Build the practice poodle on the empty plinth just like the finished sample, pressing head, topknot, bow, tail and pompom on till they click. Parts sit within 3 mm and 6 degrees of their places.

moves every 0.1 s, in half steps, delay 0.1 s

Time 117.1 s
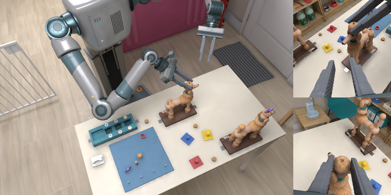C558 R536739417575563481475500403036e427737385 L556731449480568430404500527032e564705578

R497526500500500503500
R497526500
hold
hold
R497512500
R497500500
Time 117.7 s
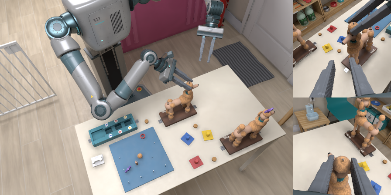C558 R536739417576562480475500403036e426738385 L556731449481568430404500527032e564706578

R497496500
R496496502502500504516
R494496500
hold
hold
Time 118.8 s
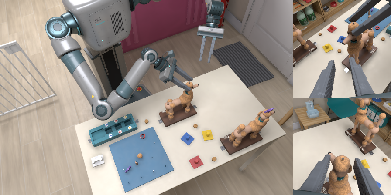C558 R535738417574564481475500403052e427736385 L556731448480568430404500527032e564705578

R417488468502508501503
R407514443500512503500
R403532426502514504500
R403544416502514504500
R406550413502516504500e382516469
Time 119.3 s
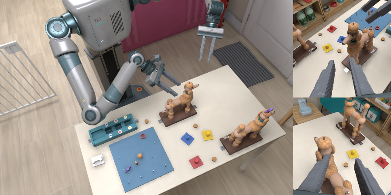C558 R517739408572565476468500405055e415738379 L556731448480568430404500527032e564705578

R407548414500516503500
R407548414500516503503
R407548414502516504500
R406550413502516504500
R406550413503516503500
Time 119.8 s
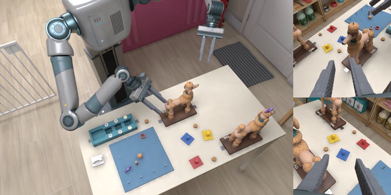C558 R498750388567567469457501410058e388741374 L556731448480568430404500527032e564705578

R406550413503516503500e375490498
R406548413500516503500e379484499
R406548413500516503503e384478503
R407548414502516504500
R407548414502516504500
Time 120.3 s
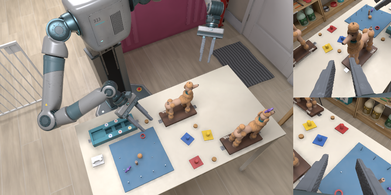C558 R478761369561569462447501415061e361739373 L556731448480568430404500527032e564705578

R407548414502516504500
R405550415500516503500
R405550415500516503500e409464514
R405548415500516503503
R406548413502516504500
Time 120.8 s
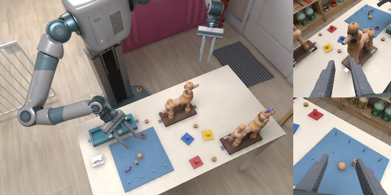C558 R458772351555571456437500422061e339733376 L556731448480568430404500527032e564705578

R410552417502516504500
R437564429502512501500
R465574446502508501500
R488568465
R500548482e512518505
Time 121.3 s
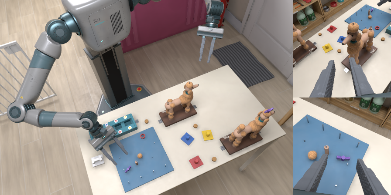C558 R445785335549573453431500428064e327729379 L556731448481568430404500527032e564706578

R501526493e510510501
Re506504500
R499502502
hold
hold
hold
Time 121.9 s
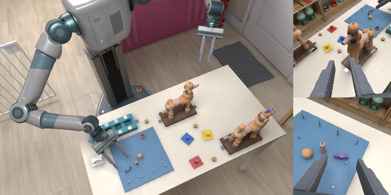C558 R445790333549573453430500428064e329731380 L556731448480568430404500527032e564705578

hold
hold
R502498501
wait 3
R505510494498496499500
R512522486498492499500
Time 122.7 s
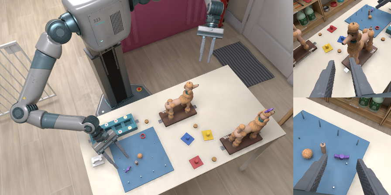C558 R445790333549573453430500428064e329731380 L556731448480568430404500527032e564705578

R518534479500488500500
R524540476500488500500
R525542474
R525538477
R521530481
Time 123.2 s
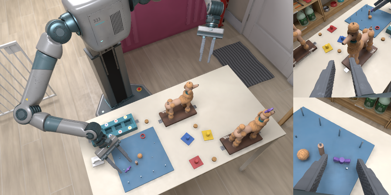C558 R450798329552573456436500424064e333734379 L556731448481568430404500527032e564705578

R513520488
R507510495
R501504498
R500500500
hold
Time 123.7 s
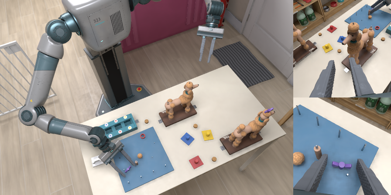C558 R453802326552573456436500423064e337736379 L556731448480568430404500527032e564705578

R499498502500500500460
R499498502500500500460
R499498502500500500460
R499498502500500500490
R499498502500500500490
R499498502500500500490
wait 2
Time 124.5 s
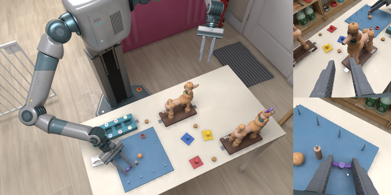C558 R453802326552573456436500423040e338737379 L556731448480568430404500527032e564705578

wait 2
R497476500e496484489
R497452500
R497422500
R499404502
R499392502
R499390502
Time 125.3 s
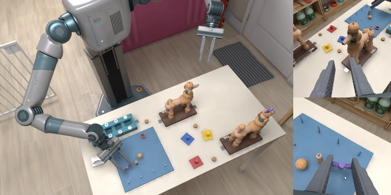C558 R453794326552573456436500423040e336731376 L556731448480568430404500527032e564705578

R503388505e497452473
R508390509e505456473
R516394519500502500500e515464473
R526400531500504500500
R540404545500506500500
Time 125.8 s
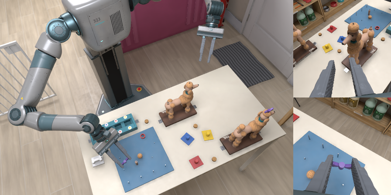C558 R454768327552573456436500424040e335722371 L556731448480568430404500527032e564705578

R555410558500508500500
R566424570500510500500
R575438581500512500500
R580450588500512500500e629526480
R582456592500512500500e642524486
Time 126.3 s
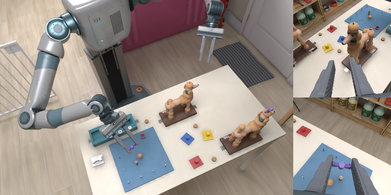C558 R466750340549573453431500428040e351723365 L556731448481568430404500527032e564705578

R582460592500514500500e650520492
R582460592500514500500e653502492
R582460592500514500500e653466485
R582460592500512500500e647434480
R580460591500512500500e646412481
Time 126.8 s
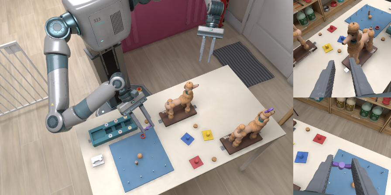C558 R484741360544573448424500435040e383725363 L556731448481568430404500527032e564705578

R580462591500512500500e647400490
R579460589500512500500e648390501
R580460591500512500500e646388515
R580460591503514500500e644382529
R580460591503514500500e639374541
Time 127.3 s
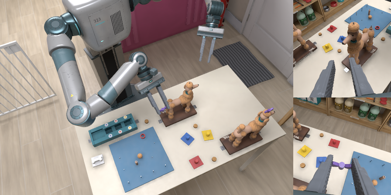C558 R503733379539573443418499443040e416704362 L556731448480568430404500527032e564705578

R579460592500512500500e633372554
R579460592500512500500e624372568 Le501504496
R579460592500512500500e618372581 Le501500496
R579464589501512498500e607380590
R574478585501512498500e598394601
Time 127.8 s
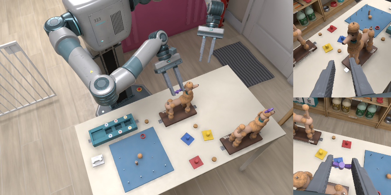C558 R521725399533573440413499451040e445676374 L556731448480568430404500527032e564705578

R567496579501512498500e585416600
R551506560501510498500e562448581
R534506540e542470558
R516504522e520490528
Re509496514
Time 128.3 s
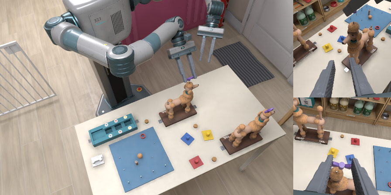C558 R534724414528573437409499459040e461659393 L556731449480568430404500527032e564705578

hold
hold
R496498502500502500500
hold
R497498500
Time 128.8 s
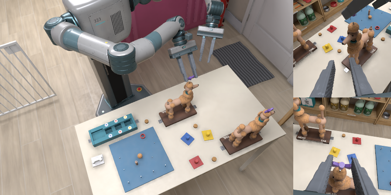C558 R535724415528573437409500459040e462658394 L556731448480568430404500527032e564705578

hold
R497506500
R497522500500498500500
R497532500
R496532502
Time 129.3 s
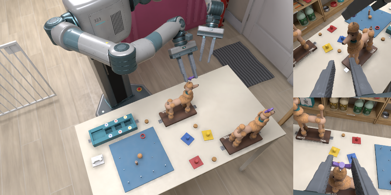C558 R536726415527573437409500460040e463659394 L556731448480568430404500527032e564705578

R496526502
R496520502
R497514500
R497508500
hold
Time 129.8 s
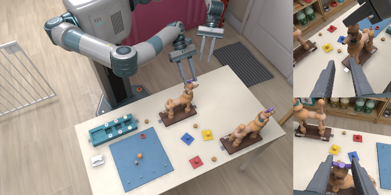C558 R536732415528573437409500459040e463663394 L556731448480568430404500527032e564705578

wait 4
R496498502
R494498500
hold
hold
hold
R496504502
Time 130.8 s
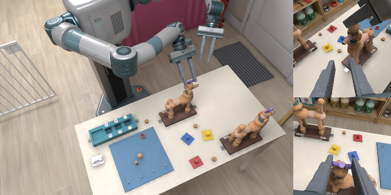C558 R535732415528573437409500459040e463663394 L556731448480568430404500527032e564705578

R496508502
R496512502
R497514500
R497514500
hold
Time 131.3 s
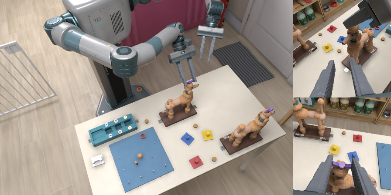C558 R535733415528572437409500459040e463664395 L556731449481568430404500527032e564705578

hold
R497506500
R497498500
hold
R497496500501500498515
hold
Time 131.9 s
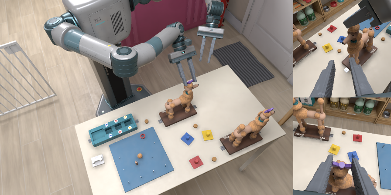C558 R535733415528573437409499459040e463664394 L556731448480568430404500527032e564705578

hold
R496498502500500500500
R497498500
hold
hold
R496476505504500501500
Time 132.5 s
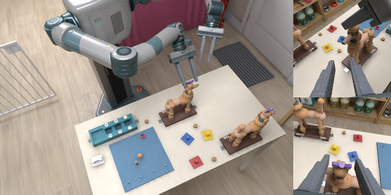C558 R535733415528573437409500459055e463664394 L556731448480568430404500527032e564705578

R493454505509500502500
R484432500513498506500
R474430491515496507497
R451464468510492504500
R432510447503488500500
